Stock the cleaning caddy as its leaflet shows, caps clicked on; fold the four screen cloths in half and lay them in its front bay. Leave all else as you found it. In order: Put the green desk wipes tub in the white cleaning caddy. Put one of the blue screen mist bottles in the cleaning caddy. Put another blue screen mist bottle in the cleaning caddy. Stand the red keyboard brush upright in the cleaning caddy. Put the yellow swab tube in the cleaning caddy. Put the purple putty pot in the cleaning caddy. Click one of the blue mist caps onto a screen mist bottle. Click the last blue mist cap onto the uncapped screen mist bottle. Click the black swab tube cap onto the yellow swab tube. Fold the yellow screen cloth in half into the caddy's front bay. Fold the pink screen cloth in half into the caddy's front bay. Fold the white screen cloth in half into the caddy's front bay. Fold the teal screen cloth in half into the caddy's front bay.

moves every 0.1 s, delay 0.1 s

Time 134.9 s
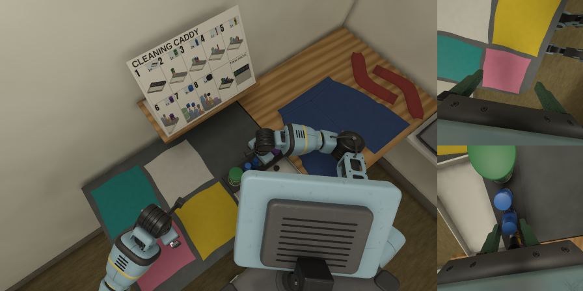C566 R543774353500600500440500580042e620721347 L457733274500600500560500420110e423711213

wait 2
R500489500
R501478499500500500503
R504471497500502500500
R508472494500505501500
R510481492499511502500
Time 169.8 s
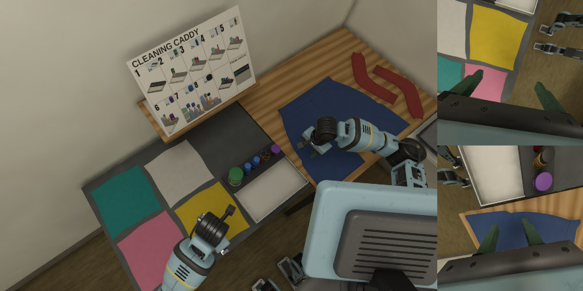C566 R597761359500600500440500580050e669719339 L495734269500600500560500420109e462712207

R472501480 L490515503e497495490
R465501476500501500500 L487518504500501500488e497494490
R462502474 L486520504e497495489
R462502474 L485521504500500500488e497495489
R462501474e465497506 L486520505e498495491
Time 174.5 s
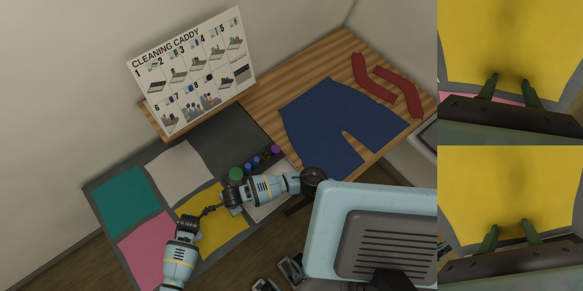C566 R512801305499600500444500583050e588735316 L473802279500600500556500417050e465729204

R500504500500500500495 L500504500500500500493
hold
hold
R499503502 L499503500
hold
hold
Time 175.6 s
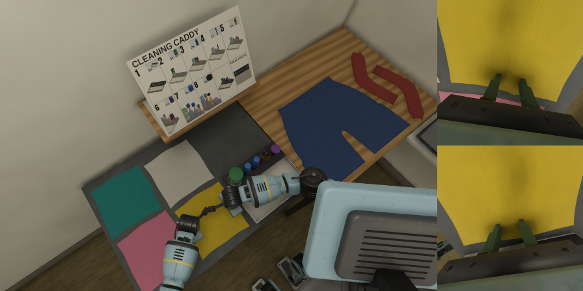C566 R513802304500600500444501583038e588735316 L473802280500600501556500417038e465729204

hold
L500504499499500500500
hold
R499503503501500501494 L500504500500500500494
hold
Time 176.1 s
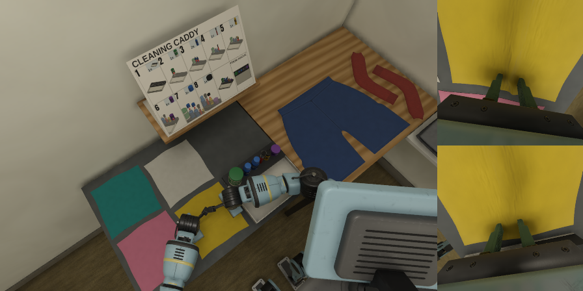C566 R512802304500600500443500582027e588735316 L473802280500600500556501417027e465729204

hold
R499504503
R499504503500501500494 L500503499499500499494
hold
R499503503 L499504500500500500500
hold
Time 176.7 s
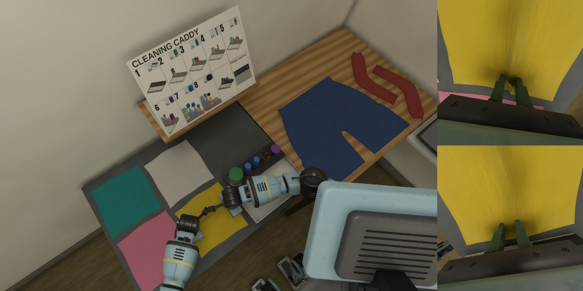C566 R512802304500600499444501583022e588735316 L473802279500600500556500417021e465729204

R500503503501500501494 L499504500500500500494
hold
hold
R500504503
R500504503501500500494 L500504500500500500494
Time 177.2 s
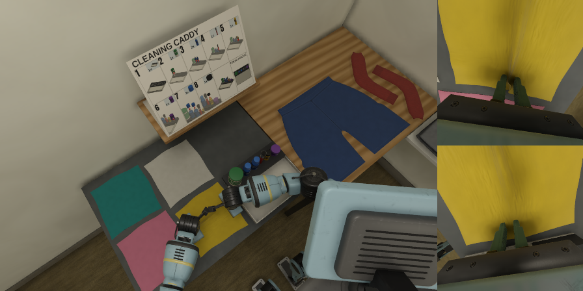C566 R512802304499600500444500583016e588735316 L473802279500600500556500417016e465729204

hold
hold
R499503503
R499503503501500500497 L500504500500500499496
R499503503501500500497
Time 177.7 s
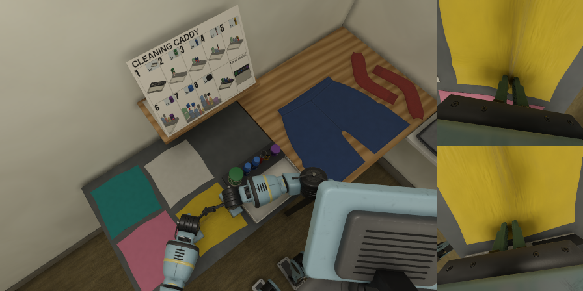C566 R512802304500600500444500583006e588735316 L473802280500600501556500417006e465729204

hold
L500503500
R500504503500500500495
L500504500
R500503503
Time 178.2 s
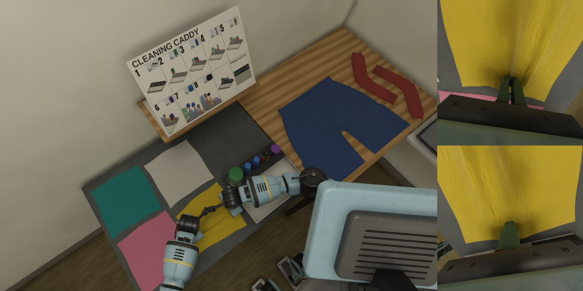C566 R512802304500600500444500583000e588735316 L473802280500600501556500417006e465729204

hold
hold
R500504502
hold
hold
R500503502
hold
hold
hold
R500504503
hold
hold
R500503502
hold
R500504502
hold
L500503500
hold
R500503502 L500504500
hold
hold
hold
R500504502
hold
hold
hold
R500503502
hold
hold
R500504502
hold
hold
hold
R500503502
hold
hold
R500504502
L500503500
hold
L500504500
R500503502
hold
hold
R500504502
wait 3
R500503502
hold
hold
R500504502
hold
hold
R500499502 L500503500
R500495502500500500535
R498494503
R497496502500500500540
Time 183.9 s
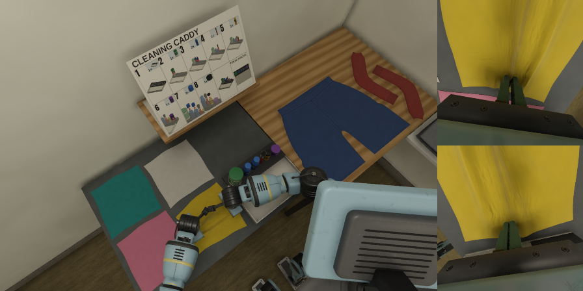C566 R512800305500600500444500583016e588735316 L473802280500600500556500417006e465729204

R496498501499500500540
R496500501499500500539
R497500501
hold
R500504500
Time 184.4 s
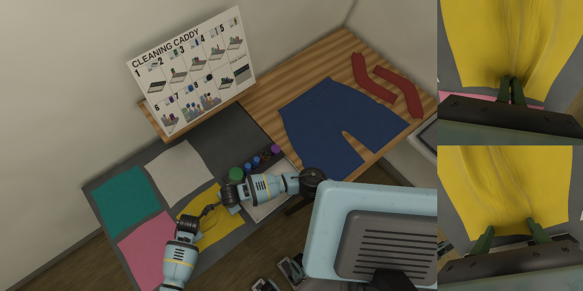C566 R511799305500600499444501583070e587734315 L473802280500600501556500417006e465729204

R500507500
hold
R499502500
hold
R500501500
hold
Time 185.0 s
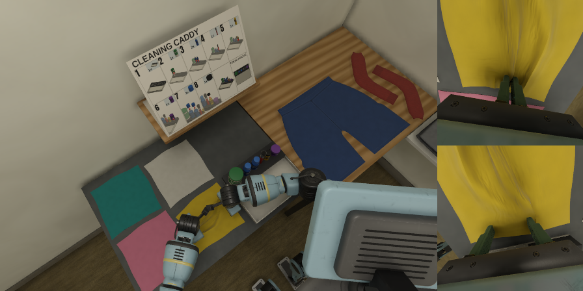C566 R511801305500600499444500583070e587735315 L473802280500600501556500417006e465729204

hold
hold
R500502500
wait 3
R500502500
R500503500
hold
R500503500
hold
hold
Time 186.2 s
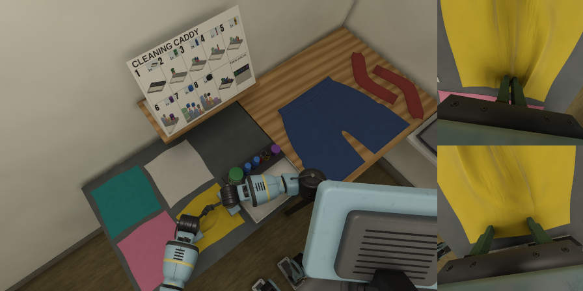C566 R511801305500600499444501583070e586735314 L473802280500600501556500417006e465729204

R500504500
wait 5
R500497500
R500494500
R500491500
R499490500500500500472
R497492503
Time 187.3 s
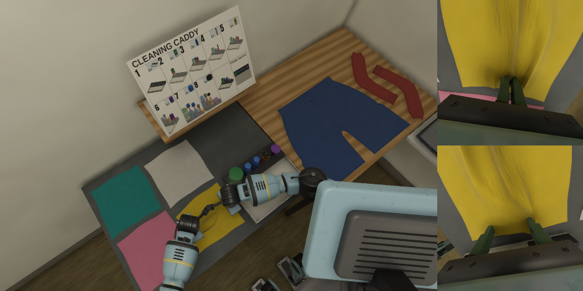C566 R511798305500600499443501582063e587734315 L473802280500600501556500417006e465729204

R495496506
R495499508
R494500507
R495502506
R496504505
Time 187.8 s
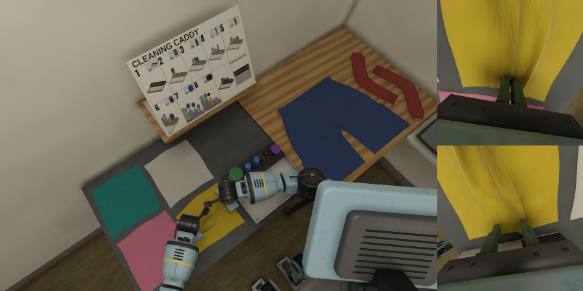C566 R508797308500600499443501582042e584732314 L473802280500600501556500417006e465729204

R498505503
R499506501
R500507500
R500506500
hold
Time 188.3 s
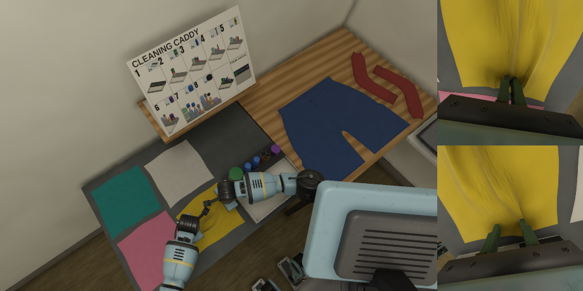C566 R508800309500600499444501583042e584733313 L473802280500600501556500417006e465729204

hold
hold
R500502500
R500503500
R500504500
R499504500
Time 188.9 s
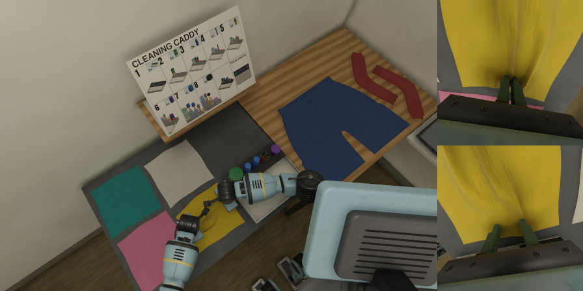C566 R508801309500600499444501583042e584734312 L473802280500600501556500417006e465729204

R499504501
R500504500
R500505500
hold
R500504500
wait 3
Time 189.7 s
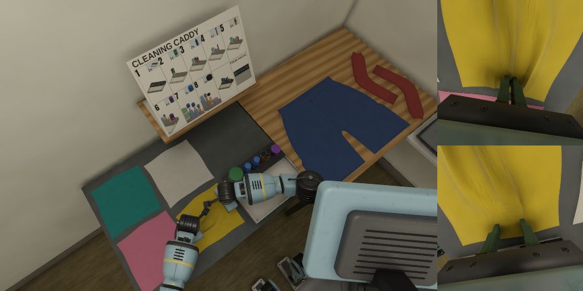C566 R508802309500600500444500583041e584734312 L473802280500600501556500417006e465729204

hold
R500504500499500500492
hold
R500503500
hold
R501504499500500499492
hold
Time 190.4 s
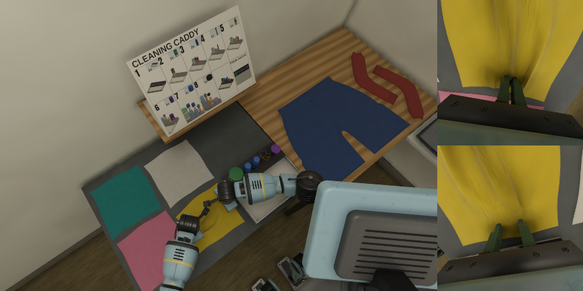C566 R507802309500600500444500583028e583734312 L473802280500600501556500417006e465729204

R501504499
hold
R501504499499500500493
hold
hold
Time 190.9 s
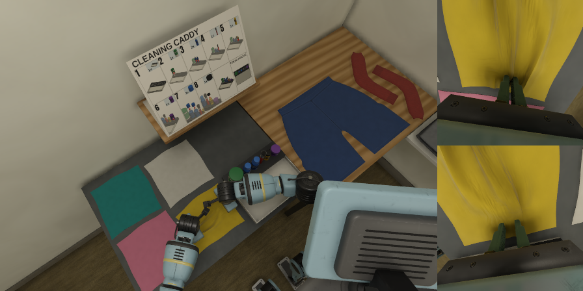C566 R507802309500600500443500582020e584734312 L473802280500600501556500417006e465729204

hold
R501504500499500499492
hold
hold
hold
R500504500500501500495
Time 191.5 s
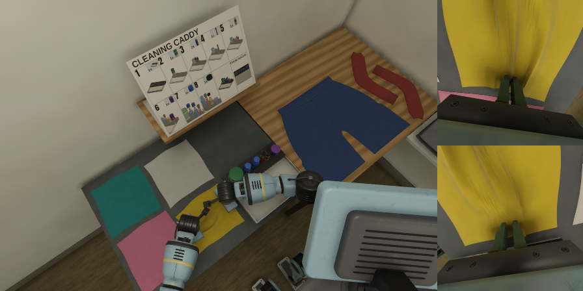C566 R508802309500600500443500582013e583734312 L473802280500600501556500417006e465729204

hold
hold
hold
R500504501499500500495
hold
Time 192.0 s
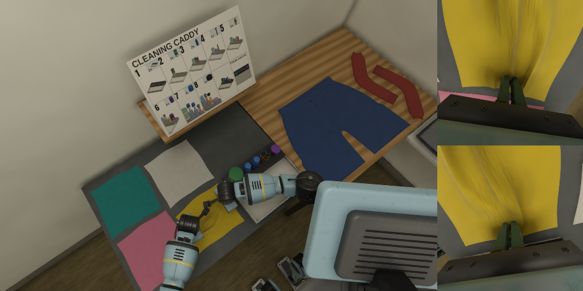C566 R507802309500600499444501583000e583734312 L473802280500600501556500417006e465729204

hold
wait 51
R500497501
R501493501
R501488501
R501487500500500500540
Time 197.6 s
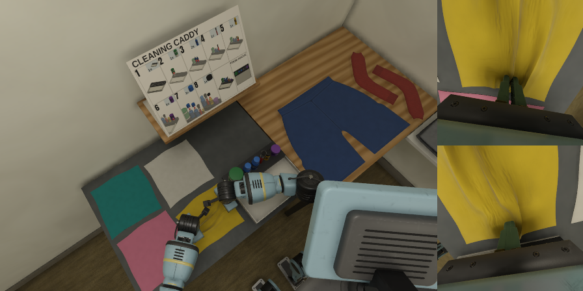C566 R508799309500600499444501583000e584733313 L473802280500600501556500417006e465729204

R501489498500500500540
R502494496500500500540
R503497496500500500540
R503499497500500500539
R502501498
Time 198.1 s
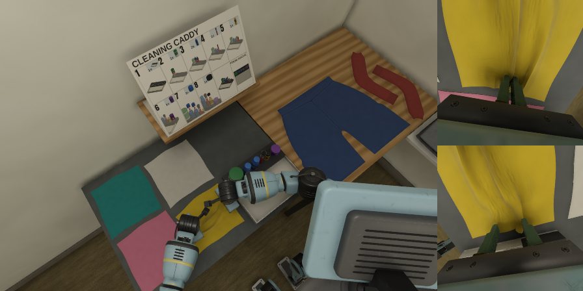C566 R509795308500600499444501583062e586732315 L473802280500600501556500417006e465729204

R500501499
hold
hold
hold
R499504500500500500512
R499507499
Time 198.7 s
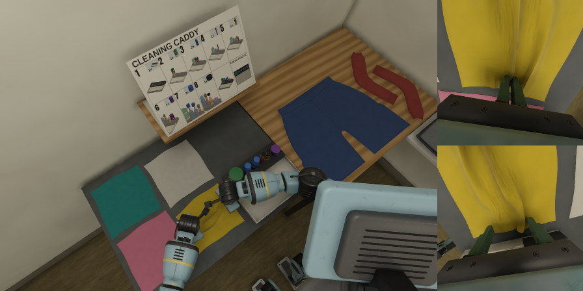C566 R509796307500600499444501583081e585733315 L473802280500600501556500417006e465729204

R499510499
R499510500
R500509501
R500507501
R499504500
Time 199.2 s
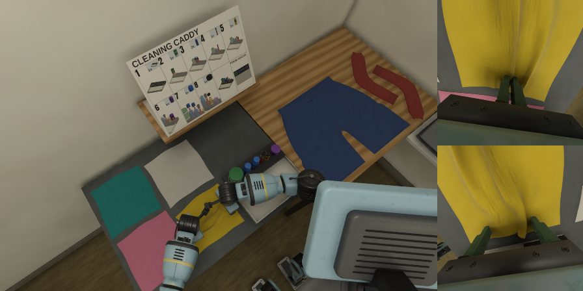C566 R509801307500600499444501583084e585734313 L473802280500600501556500417006e465729204

hold
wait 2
R500501500
R500503500
R500504501
R500504500
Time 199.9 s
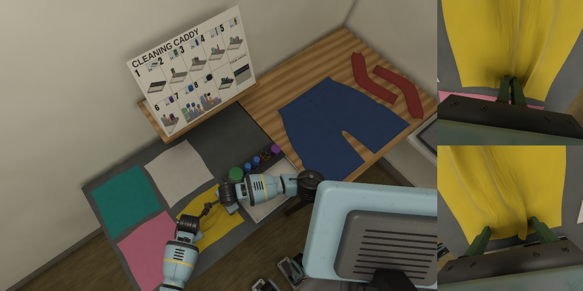C566 R509801307500600499444501583084e585735313 L473802280500600501556500417006e465729204

R500505500
hold
hold
R500504501
hold
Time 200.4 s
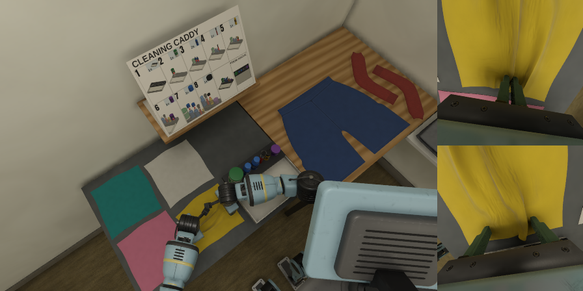C566 R509802307501600498444502583084e585735312 L473802280500600501556500417006e465729204

hold
hold
R500504500500500500500
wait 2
R500503500500500500492
hold
R500504501
hold
R500504501500500500493
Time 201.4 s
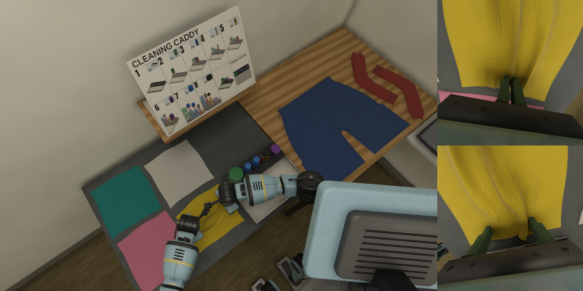C566 R509802307501600498444502583077e584735312 L473802280500600501556500417006e465729204

hold
hold
hold
R500504500500500500494
hold
hold
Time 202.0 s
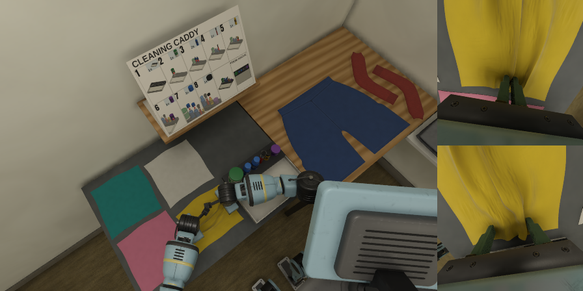C566 R509802307501600498444502583066e584735312 L473802280500600501556500417006e465729204

hold
R500504500500500500492
hold
hold
hold
R500504501500500500494
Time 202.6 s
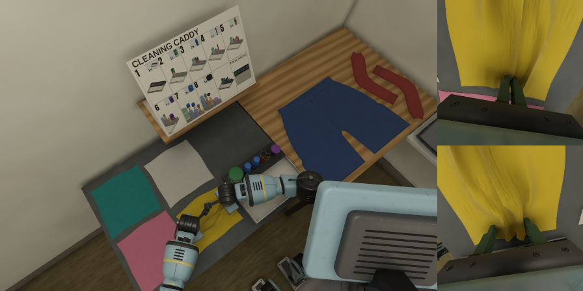C566 R509802307501600499444502583059e584735312 L473802280500600501556500417006e465729204

hold
hold
hold
R500504501500500500493
hold
hold
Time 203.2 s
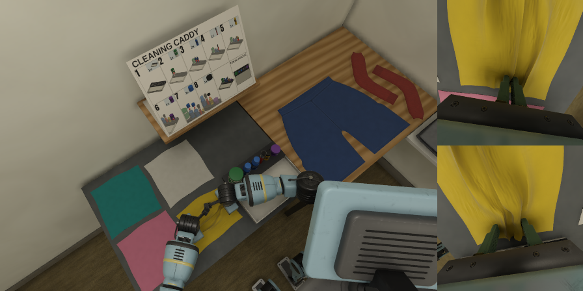C566 R509802307501600498444502583047e584735312 L473802280500600501556500417006e465729204

hold
R501505501500500500493
hold
R501504501
hold
R501504501500500500494
hold
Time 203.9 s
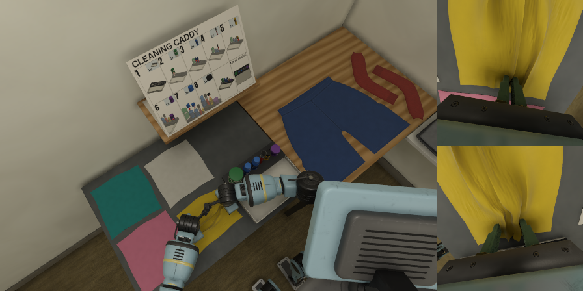C566 R509802307501600498444502583036e584735312 L473802280500600501556500417006e465729204

R500505501
hold
R500504501500500500493
hold
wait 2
R501504501500500500493
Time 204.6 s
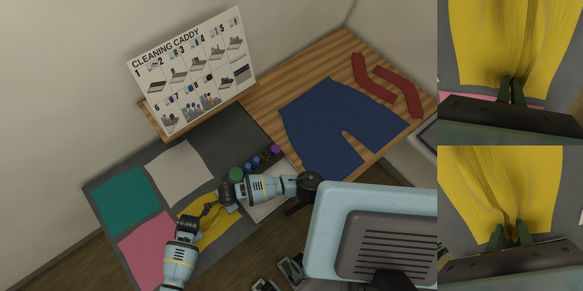C566 R509802307501600498444502583030e584735312 L473802280500600501556500417006e465729204

hold
hold
hold
R500505501500500500493
hold
hold
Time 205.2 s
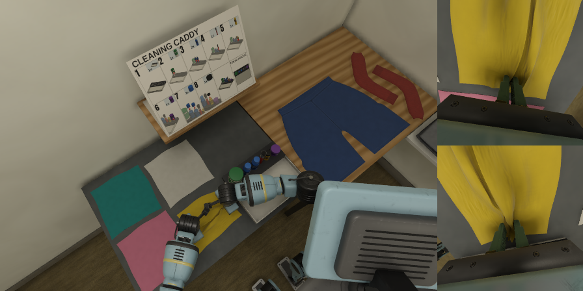C566 R509802307500600498443502582018e584735312 L473802280500600501556500417006e465729204

R501504501
R501504501500500500493
hold
hold
hold
R500505501500501500495
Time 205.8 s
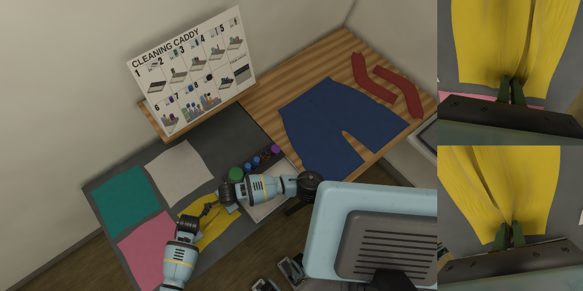C566 R509802307500600498443502582012e585735312 L473802280500600501556500417006e465729204

hold
R501504501
hold
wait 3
R501505501500500499500
hold
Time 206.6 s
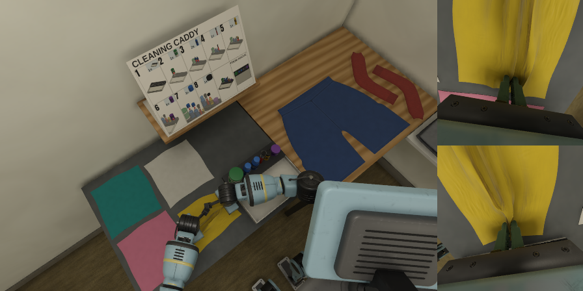C566 R509802307500600498444502583007e584735312 L473802280500600501556500417006e465729204

R500504501
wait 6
R501505501
hold
R501504501
hold
R501504501500500500500
hold
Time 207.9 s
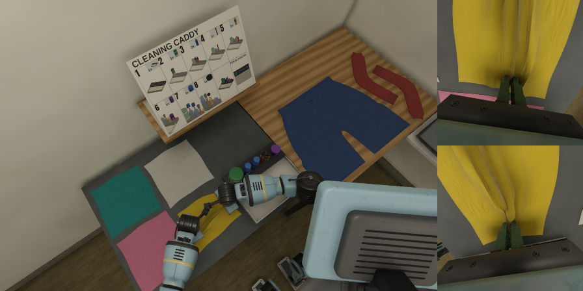C566 R509802307501600498444502583006e584735312 L473802280500600501556500417006e465729204

R501505501
hold
hold
R501504501
hold
hold
hold
hold
R501505501
hold
hold
R501504501
hold
hold
hold
hold
R501505501
hold
hold
R501504501
hold
hold
hold
R501505501
hold
hold
R501504501
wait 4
R501505501
hold
hold
R501504501
hold
hold
hold
R501499501 L500497500
R501492501 L500491500499500500500
R500484501500499500495 L499483500499499500495
R500478500501499500500 L500478499500499500500
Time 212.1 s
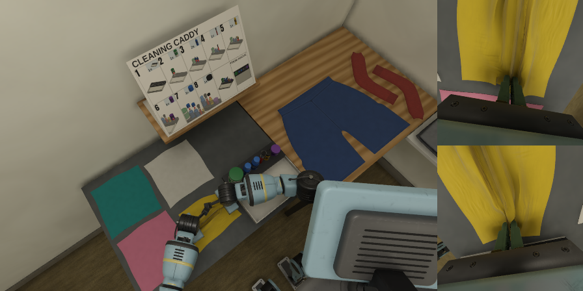C566 R509799307501600498444502583005e585734313 L473799280500600500557500418005e465728204

R501476499501499500500 L500475499500499500500
R501476499 L499476499
R501476500500499500500 L500476500500499500500
R501476500 L500476500500498500500
R500476500500498500500 L500476500
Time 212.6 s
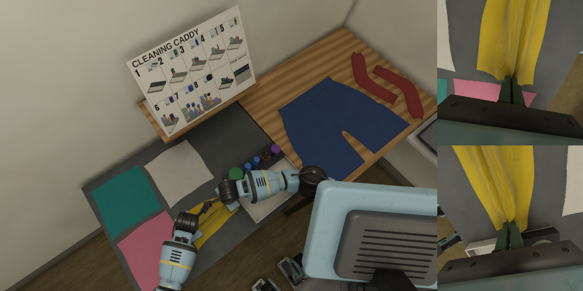C566 R509787307500600499442501581004e585729317 L473786280500600500558500419002e463723203

R500476500 L500477500499499500500
R502476500501499500500 L501477500499499500500
R503476500 L502476500
R505477501e502487507 L504476500e498487501
R507478501 L505478500
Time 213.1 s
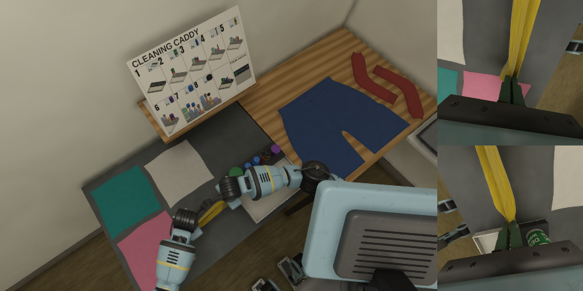C566 R510773307500600500440500580004e586723320 L474773280500600500560499420002e462717203

R508477501 L506477501
R508478501 L507478501
R507479502 L507480501
R507483502 L506483501
R505487501 L504487500
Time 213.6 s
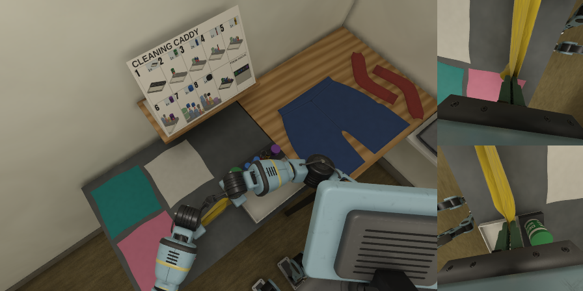C566 R513762308500600500440500580004e588718323 L477761280500600500560499420002e462713205

R504491501 L503491500
hold
R501499501
R500500500 L499500500
R500500500
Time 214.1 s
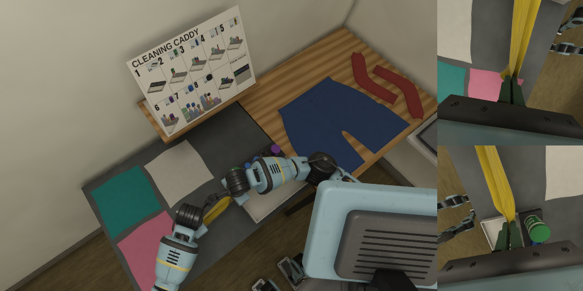C566 R515758308500600500440500580004e589717324 L479758280501600500560499420002e462712205

L499500499500500501500
hold
hold
hold
hold
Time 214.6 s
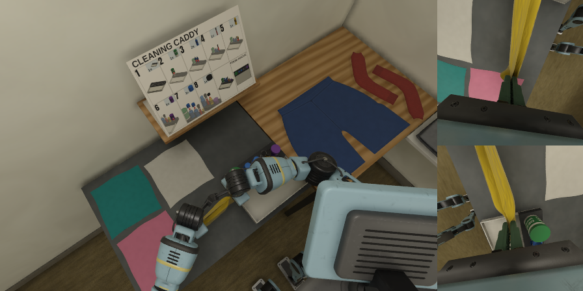C566 R515758308500600500440500580004e589717324 L478758280500600500560500420002e461712205

hold
hold
hold
hold
hold
